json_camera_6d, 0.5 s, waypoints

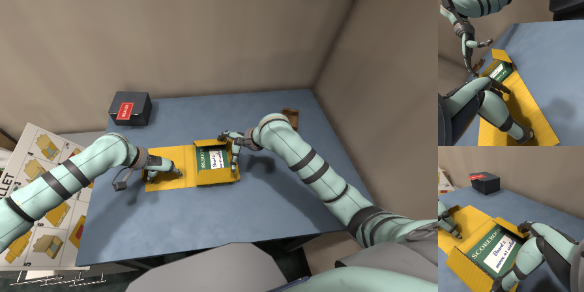R 17 31 645, -47 73 49, -26 -65 71, 81, tips 13 -31 89, 18 109 90, 4 111 91. L -166 99 655, -1 57 82, -97 20 -16, 55, tips 15 7 102, 13 -84 105, 5 -37 63. Base. Head -17 50. Camera 1391, 3 -57 -82
{"right": {"position": [0.017, 0.031, 0.645], "rotation": [-0.842, -0.209, -0.497, -0.261, -0.649, 0.714], "gripper": 0.081, "thumb": [0.013, -0.031, 0.089], "index": [0.018, 0.109, 0.090], "middle": [0.004, 0.111, 0.091]}, "left": {"position": [-0.166, 0.099, 0.655], "rotation": [0.256, 0.798, -0.546, -0.967, 0.203, -0.156], "gripper": 0.055, "thumb": [0.015, 0.007, 0.102], "index": [0.013, -0.084, 0.105], "middle": [0.005, -0.037, 0.063]}, "base": [0.000, 0.000, 0.000], "head": [-0.296, 0.875]}

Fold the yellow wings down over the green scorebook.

{"right": {"position": [0.007, 0.043, 0.664], "rotation": [-0.794, -0.252, -0.553, -0.147, -0.803, 0.577], "gripper": 0.081, "thumb": [0.012, -0.031, 0.089], "index": [0.018, 0.109, 0.090], "middle": [0.003, 0.110, 0.091]}, "left": {"position": [-0.168, 0.103, 0.660], "rotation": [0.258, 0.797, -0.547, -0.966, 0.196, -0.170], "gripper": 0.040, "thumb": [0.016, 0.006, 0.102], "index": [0.014, -0.074, 0.107], "middle": [0.005, -0.037, 0.063]}, "base": [0.000, 0.000, 0.000], "head": [-0.294, 0.874]}
